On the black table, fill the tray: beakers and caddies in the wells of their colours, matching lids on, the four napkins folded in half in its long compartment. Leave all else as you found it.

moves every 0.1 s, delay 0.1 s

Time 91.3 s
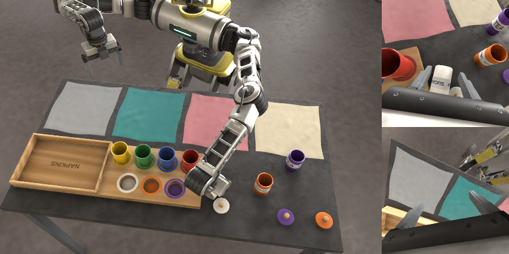C555 R422709465500600500587500548110e382675520 L525733363534583544579500439065e546676398

hold
L500505500
L500510500
L500512499
L500512499
L499512500
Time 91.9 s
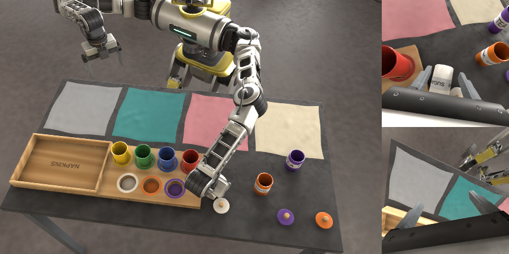C555 R422709465500600500587500548110e382675520 L526736363534583544579500439065e546678398

L500513501
L500513500
L500512499
L500511500
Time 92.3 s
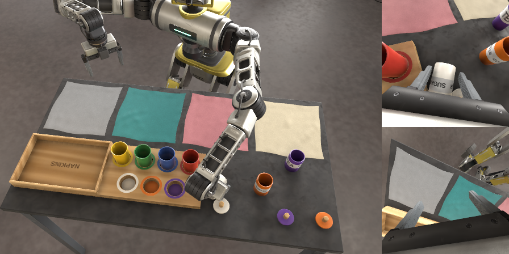C555 R422709465500600500587500548110e382675520 L525742363534583544579500439065e545681398

L500509500
L500505500
hold
hold
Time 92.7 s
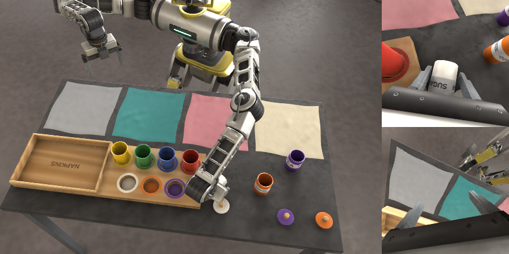C555 R422709465500600500587500548110e382675520 L525746363534583544579500439065e544683398

L500500500501500500492
hold
hold
hold
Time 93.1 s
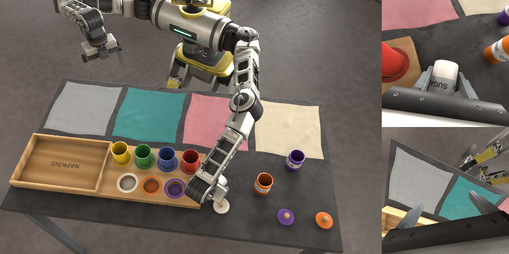C555 R422709465500600500587500548110e382675520 L525746363534583545579500439057e544683398

L501500500500500500493
hold
hold
L500500500
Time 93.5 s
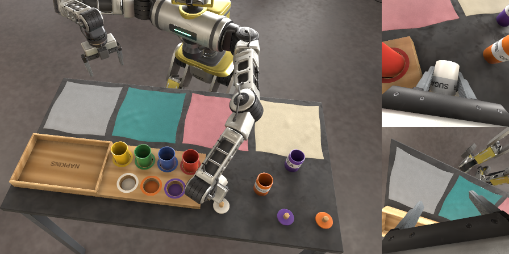C555 R422709465500600500587500548110e382675520 L525746363534583545579500439052e544683398

hold
hold
L500500500499500500490
L500500500499500500490
L500500500500500500490
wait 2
